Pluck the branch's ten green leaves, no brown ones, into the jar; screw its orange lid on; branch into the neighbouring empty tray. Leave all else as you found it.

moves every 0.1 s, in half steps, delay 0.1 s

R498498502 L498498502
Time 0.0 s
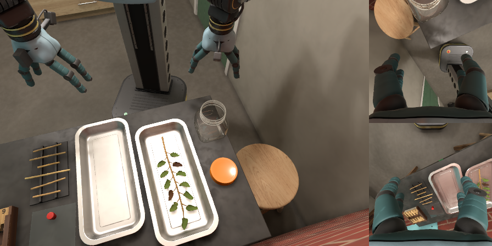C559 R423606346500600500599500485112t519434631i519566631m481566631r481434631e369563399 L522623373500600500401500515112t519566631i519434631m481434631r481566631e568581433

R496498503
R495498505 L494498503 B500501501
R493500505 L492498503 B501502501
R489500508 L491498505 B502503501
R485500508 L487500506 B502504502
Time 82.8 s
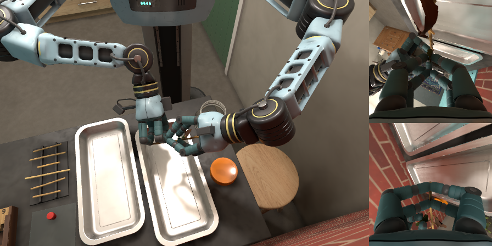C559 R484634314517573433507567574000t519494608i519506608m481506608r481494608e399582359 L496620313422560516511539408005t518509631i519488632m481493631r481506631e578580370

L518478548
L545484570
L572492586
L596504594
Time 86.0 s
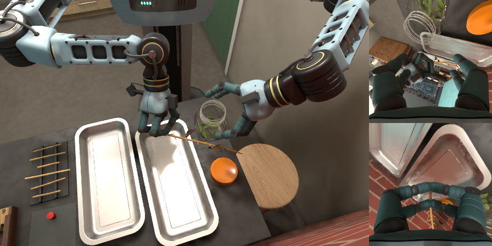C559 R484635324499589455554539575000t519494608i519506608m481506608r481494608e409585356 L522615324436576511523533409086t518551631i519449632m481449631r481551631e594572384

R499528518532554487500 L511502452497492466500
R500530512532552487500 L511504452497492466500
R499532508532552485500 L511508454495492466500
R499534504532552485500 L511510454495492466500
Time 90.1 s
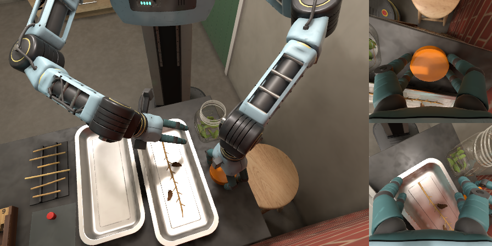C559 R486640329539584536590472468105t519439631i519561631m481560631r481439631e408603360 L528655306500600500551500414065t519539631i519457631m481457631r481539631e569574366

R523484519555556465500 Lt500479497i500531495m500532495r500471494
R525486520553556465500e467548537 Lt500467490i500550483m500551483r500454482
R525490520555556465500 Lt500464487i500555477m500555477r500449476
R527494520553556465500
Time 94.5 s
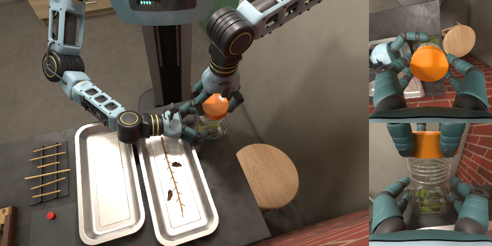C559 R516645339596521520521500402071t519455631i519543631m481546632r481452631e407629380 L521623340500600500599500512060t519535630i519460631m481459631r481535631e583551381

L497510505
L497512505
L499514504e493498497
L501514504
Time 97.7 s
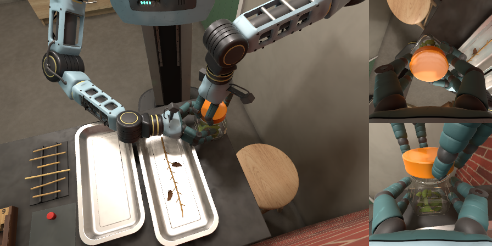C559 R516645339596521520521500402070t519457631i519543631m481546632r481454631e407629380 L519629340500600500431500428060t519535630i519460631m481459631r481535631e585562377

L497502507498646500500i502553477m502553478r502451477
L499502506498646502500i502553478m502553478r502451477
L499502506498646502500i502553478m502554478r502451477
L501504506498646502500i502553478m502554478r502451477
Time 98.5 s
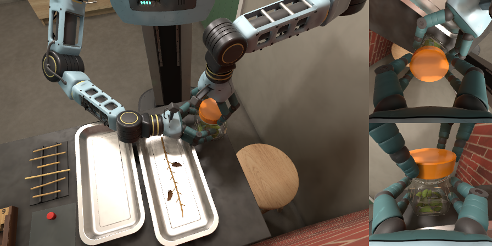C559 R516645339596521520521500402070t519457631i519543631m481546632r481454631e407629380 L519629341500600500432500574060t519535630i519460631m481459631r481535631e586567377

L503504504500646502500t499466490i502553478m502553478r502451477
L503504504500646500500i502553478m502553478r502451477
L504504501500646500500i502553477m502553478r502451477
L504504501502646500500i502553477m502553478r502451477
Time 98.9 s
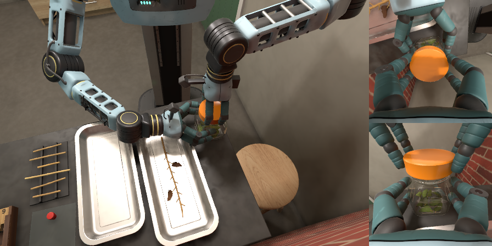C559 R516645339596521520521500402070t519457631i519543631m481546632r481454631e407629380 L520630341500600500507501600060t519535630i519460631m481459631r481535631e587569377

L502502502502630500500i502553477m502553478r502451477
L502502502502588500500i502553477m502554477r502451477
Li502553477m502553478r502451477
L500502502i502553477m502553478r502451477
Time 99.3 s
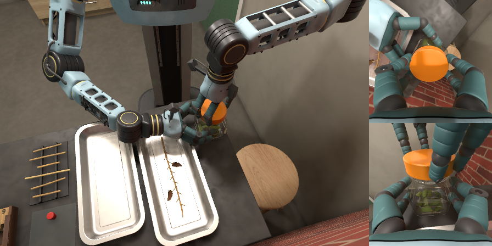C559 R516645339596521520521500402070t519457631i519543631m481546632r481454631e407629380 L520630341500600500571500571060t519535630i519460631m481459631r481535631e587571377

Li502553477m502553478r502451477
L500502502500502500500i502553477m502553478r502451477
Li502553477m502553478r502451477
Li502553477m502554477r502451477
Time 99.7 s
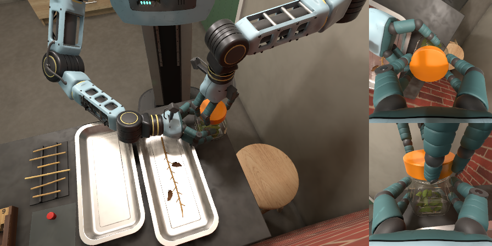C559 R516645339596521520521500402070t519457631i519543631m481546632r481454631e407629380 L520630340500600500576500565060t519535630i519460631m481459631r481535631e587571377

L500500502500500500500i502553477m502553477r502451477
Li502553477m502553478r502451477
Li502553477m502553478r502451477
Li502553477m502553478r502451477
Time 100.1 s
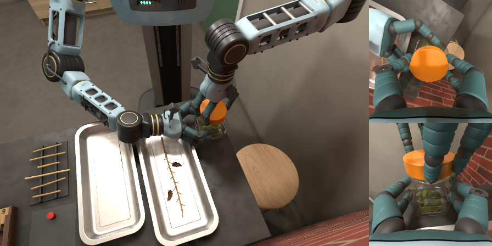C559 R516645339596521520521500402070t519457631i519543631m481546632r481454631e407629380 L520630340500600499576501565060t519535630i519460631m481459631r481535631e588571377

Li502553477m502553478r502451477
Li502553477m502553478r502451477
Li502553477m502553478r502451477
Li502553477m502553478r502451477
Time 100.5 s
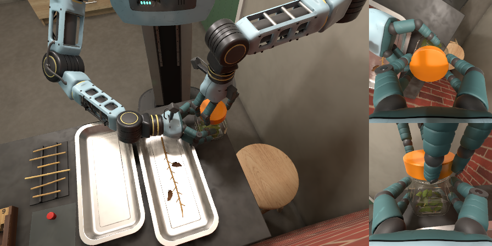C559 R516645339596521520521500402070t519457631i519543631m481546632r481454631e407629380 L520630340500600499576501565060t519535630i519460631m481459631r481535631e588571377

Li502553477m502553478r502451477
Lt499480496i502532493m502533493r502470492
Lt500498500i500503500m500503500r500497500
Lt500502500i500498500m500498500r500502500
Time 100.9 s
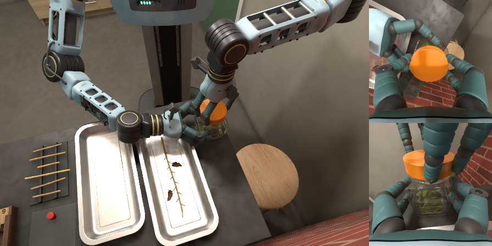C559 R516645339596521520521500402070t519457631i519543631m481546632r481454631e407629380 L520630340500600499576501565060t519536630i519460631m481459631r481535631e588571377

Lt500504500i500496500m500496500r500504500
Lt500511500i500492500m500492500r500511500
Lt500512500i500492500m500492500r500512500
Lt500507500m500495500r500508500
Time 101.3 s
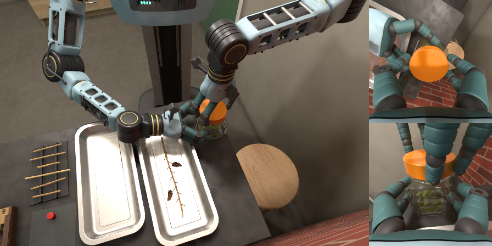C559 R516645339596521520521500402070t519457631i519543631m481546632r481454631e407629380 L520630341500600500576501565069t519540631i519455631m481454631r481540631e588571377

L498498502i500501500m500501500r500503500
L498498500500482500500m500503500
L496498499502446500500
L496498499502410500500
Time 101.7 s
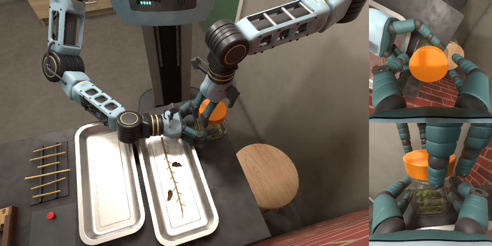C559 R516645339596521520521500402070t519457631i519543631m481546632r481454631e407629380 L520630341499600500575501567081t519548631i519451631m481451631r481547631e588572377

L496498501500388500500
L496498503500378500500
L498500502500376500500e500494500
L498500502500392500500t500494501i500504500m500505500r500495500
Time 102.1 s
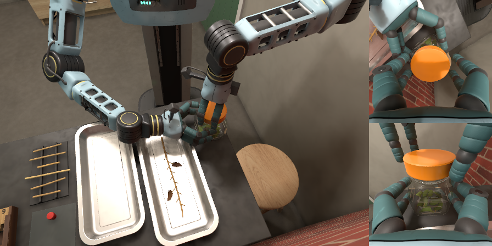C559 R516645339596521520521500402070t519457631i519543631m481546632r481454631e407629380 L520630340500600500529500596079t519548631i519452631m481452631r481547631e587572377

L498500502500428500500
Lt500494500i500504500m500505500
Lt500496500i500504500m500505500r500495500
Lt500496500i500504500m500505500r500495500
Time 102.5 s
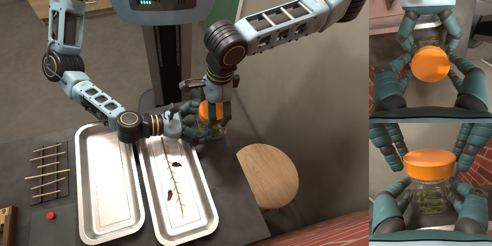C559 R516645339596521520521500402070t519457631i519543631m481546632r481454631e407629380 L520630340500600500482500598070t519542631i519456631m481456631r481544631e587571377

Lt500495500i500504500m500505500r500495500
Lt500499500i500504500m500501500r500495500
Rt500536493i500446482m500446483r500553483 Li500501500m500501500r500499500
Lt500487499i500520498m500521498r500480498
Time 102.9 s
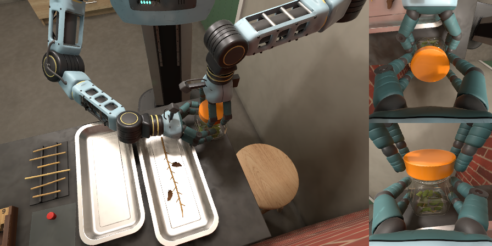C559 R516645339596521520521500402070t519457631i519543631m481546632r481454631e407629380 L520630340499600500480500598065t519539631i519458631m481459631r481540631e587571377

Lt500473494i500540490m500541489r500461489
Lt500463488i500554478m500555477r500447477
hold
Li500553477
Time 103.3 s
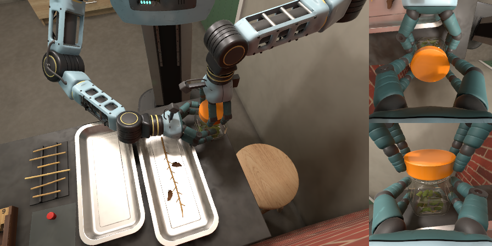C559 R516645339596521520521500402070t519457631i519543631m481546632r481454631e407629380 L520630340500600500480500598060t520536631i519461631m481461631r481537631e587571377

hold
hold
L500498502500508500500
L500500502500526500500
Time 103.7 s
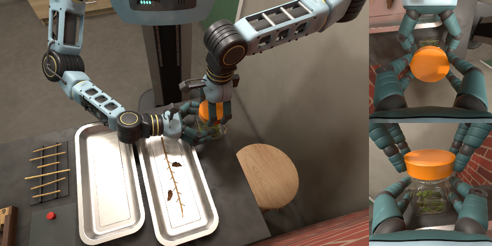C559 R516645339596521520521500402070t519457631i519543631m481546632r481454631e407629380 L520630340500600500481500598059t520536631i519461631m481461631r481537631e587571377

L500502502500542500500
L500504502500552500500
L500506502500556500500
L500506502500558500500
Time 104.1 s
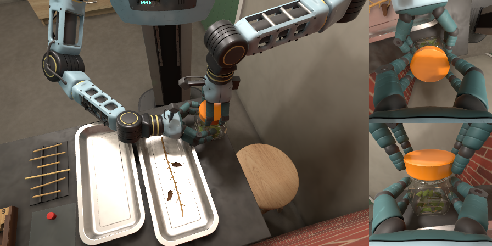C559 R516645339596521520521500402070t519457631i519543631m481546632r481454631e407629380 L520630340500600500498500600059t520536630i519461631m481461631r481537631e587571377

L500506502500558500500
L500504500500560500500
L500504502502560500500
L500504502502562500500
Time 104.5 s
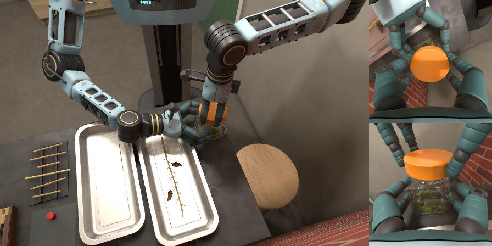C559 R516645339596521519519500402070t519457631i519543631m481546632r481454631e407629380 L520630340500600500529501596059t520536630i519461631m481461631r481537631e587572377

L498504502500558500500
L498504502500546500500
L499504504500538500500
R500498502500496500500 L498500502500492500500
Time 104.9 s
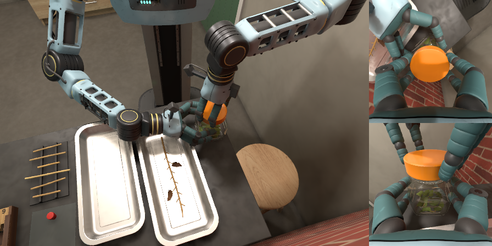C559 R516645339596521516516500401070t519457631i519542631m481545631r481454631e406630381 L520630340500600499552501585059t521535630i519460631m481461631r481537631e587572377

hold
hold
Lt497467489i501554477m501552477r501449477
Ri501447482m501448483r501554483 Li501554477m501552477r501449477
